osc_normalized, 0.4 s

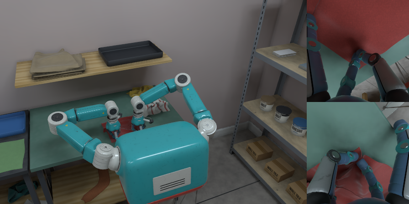R 378 10 810, 0 0 -100, -2 100 0, 0, tips 0 -8 120, 75 0 122, 0 6 119, -77 0 122. L 375 164 815, 1 -1 -100, 2 -100 1, 0, tips 0 6 126, 83 0 119, 0 -1 126, -81 0 119. Base. Camera -824 368 1858, 78 -30 -55, -35 -94 0

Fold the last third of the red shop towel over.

[-0.001, -0.011, 0.012, 0.000, 0.000, 0.000, 1.00, 0.000, 0.000, 0.000, 0.000, 0.000, 0.000, 0.000, 0.000, 0.000, 0.000, 0.000, 0.000, -0.004, -0.011, 0.061, 0.000, -0.048, 0.000, 1.00, 0.000, 0.092, 0.059, 0.057, 0.000, -0.038, 0.000, -0.134, 0.084, -0.067, 0.000, -0.035, 0.000, 0.000, 0.000]
